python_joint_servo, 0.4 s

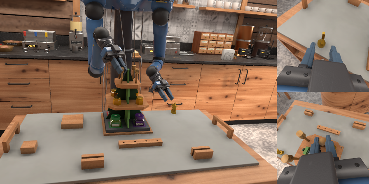R joints -4 14 130 20 -95 -15, 573 -105 305, 68 39 -62, 50 -86 0, 18. L joints -26 -34 127 -47 -57 61, 388 219 87, 78 30 -54, 36 -93 0, 40. Torso joints 666. Base. Camera 1493 -255 541, -91 23 -34, 22 97 8
right.servo_j([-0.067, 0.251, 2.265, 0.356, -1.662, -0.263])
right.gripper.move(0.018)
left.servo_j([-0.452, -0.593, 2.216, -0.823, -0.995, 1.057])
left.gripper.move(0.040)
torso.move(0.666)
base.move(0.000, 0.000, 0.000)

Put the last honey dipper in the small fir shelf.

right.servo_j([-0.067, 0.244, 2.262, 0.356, -1.652, -0.267])
right.gripper.move(0.000)
